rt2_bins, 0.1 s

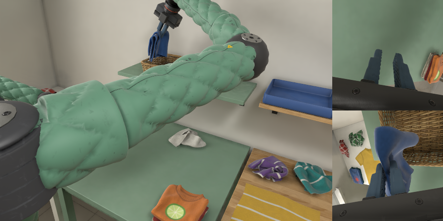R 946 43 1351, 13 49 -86, 4 -87 -49, 9. L 582 208 940, 30 -53 -79, 11 -81 58, 21. Base. Camera -31 -546 1558, 77 43 -46, 50 -87 3

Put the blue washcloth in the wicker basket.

0 137 129 120 132 129 129 242 128 128 128 128 128 128 206 128 128 128
